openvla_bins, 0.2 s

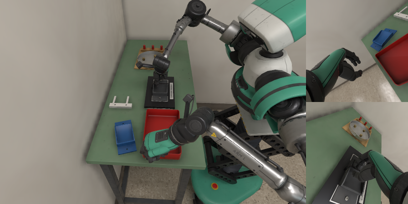R 24 -105 994, -2 71 70, 5 -70 71, 13, tips 15 33 124, 24 61 125, 6 60 125, -10 40 66, -21 39 59. L 13 167 578, 2 71 70, 100 4 -7, 21, tips 15 -29 124, 24 -65 125, 6 -64 125, -10 -40 66, -22 -39 60. Base. Camera 695, -2 -71 -71

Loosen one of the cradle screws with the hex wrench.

128 128 128 128 128 128 14 128 131 128 128 125 128 128 124 128 128 128 128 128 128 128 128 128 128 128 128 128 55 128 128 128 128 128 128 128 128 128 128 128 128 128 128 128 128 128 128
